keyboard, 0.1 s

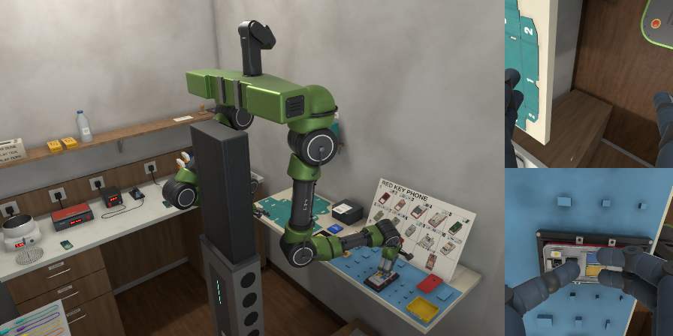R 488 975 1086, -2 100 -1, -70 -2 -72, 15, tips 0 -17 133, 12 15 134, -12 15 134. L -32 921 1381, 33 89 30, -66 45 -60, 126, tips 0 75 145, 12 -74 147, -12 -74 147. Base. Camera 1931, -2 41 91, 100 6 0

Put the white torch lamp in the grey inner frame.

R> z88 thumb 0 -18 -1 index 0 16 -1 middle 0 16 -1
